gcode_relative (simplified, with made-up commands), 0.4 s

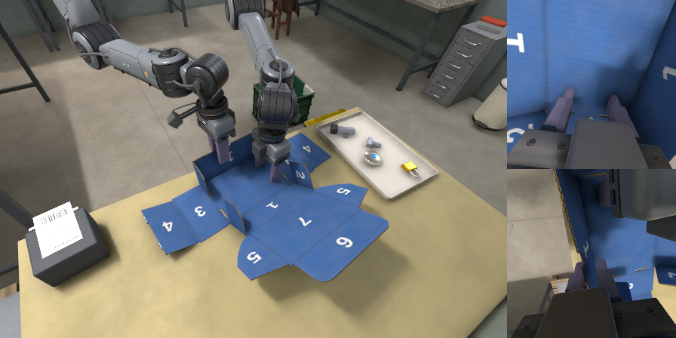R 544 -26 63, 13 1 -99, 99 10 13, 23. L 612 79 14, 0 0 -100, -100 -9 0, 55. Base. Camera 974 -210 555, -54 36 -76, 52 86 4

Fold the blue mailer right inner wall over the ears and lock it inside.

T1 G91 G1 X9.4 Y1.7 Z-2.8 A-0.5 B5.3 C-0.1 S0.2
T2 G91 G1 X0.0 Y0.0 Z0.0 A0.0 B0.0 C0.0 S55.7
